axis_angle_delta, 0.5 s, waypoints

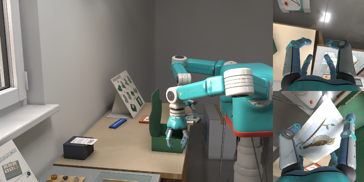R 337 -108 870, 0 0 -100, 99 -11 0, 104, tips 0 -59 124, 85 0 118, 0 59 124, -80 0 119. L 399 342 890, -1 0 -100, -71 70 1, 54, tips 0 33 123, 33 0 123, 0 -34 123, -33 0 123. Base. Camera 490 1689 1410, 6 -98 -21, -100 -5 -1

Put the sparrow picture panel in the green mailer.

right position: 5.4 8.5 -0.9; rotation: 0.08 0.01 -1.00 4.3; gripper: 9.0; thumb: 0.0 1.7 0.0; index: 0.0 0.0 0.0; middle: 0.0 -2.6 -0.1; ring: 0.4 0.0 0.2
left position: 0.0 0.0 0.0; rotation: -0.53 0.83 -0.19 0.1; gripper: 5.4; thumb: 0.0 0.0 0.0; index: 0.0 0.0 0.0; middle: 0.0 0.0 0.0; ring: 0.0 0.0 0.0
base: 0.0 0.0 0.0
